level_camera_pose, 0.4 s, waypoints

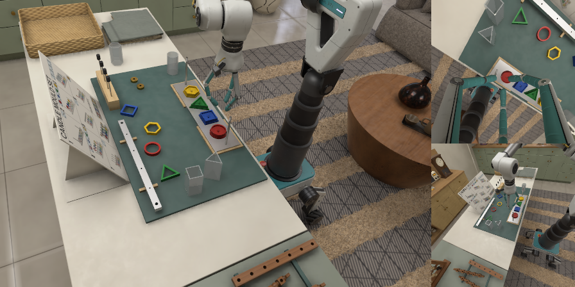R 93 676 810, 0 100 0, -52 0 85, 31, tips 0 -24 198, 17 10 198, -19 11 197. Base. Camera 1664, 7 73 68, 99 -10 0
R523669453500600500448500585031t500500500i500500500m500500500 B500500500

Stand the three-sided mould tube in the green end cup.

R521673428500600500493500600044t500495502i506503502m495503502
